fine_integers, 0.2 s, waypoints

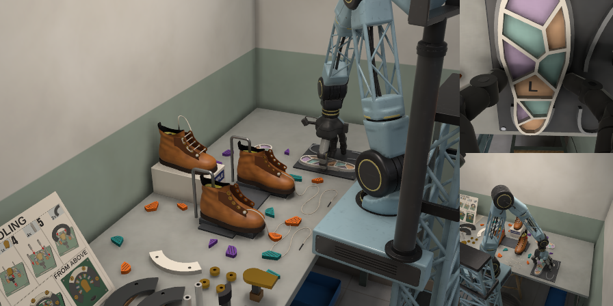R 363 -291 33, 0 -2 -100, 11 -99 2, 65, tips 0 -46 176, 30 95 176, 0 42 177, -30 95 176. Camera -323 1329 945, 51 -74 -45, -83 -55 -3
36262,-29140,3270,31173,1774,51,6547,0,-4643,17551,3034,9497,17638,0,4234,17750,-3034,9495,17639

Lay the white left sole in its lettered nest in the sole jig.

36426,-29080,4412,31088,1930,60,8042,0,-5498,17551,3034,10847,16938,0,5190,17758,-3034,10845,16939
